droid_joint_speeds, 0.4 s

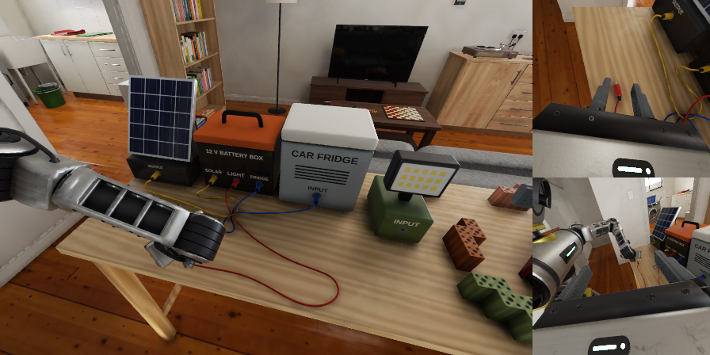R joints 10 31 33 138 -54 87 -21, 263 -170 354, 10 99 -7, 99 -10 -5, 110. L joints 83 48 -117 128 -138 113 151, 363 312 74, 32 69 -64, 91 -42 0, 36. Torso joints 404. Base. Camera 123 21 489, 76 20 -62, 25 -97 0

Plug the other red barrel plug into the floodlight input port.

[0.00, 0.00, 0.00, 0.00, 0.00, 0.00, 0.00, 0.00, -0.24, -0.10, -0.04, -0.35, -0.10, -0.17, 0.10, 0.67, 0.000, 0.000, 0.000, 0.000]
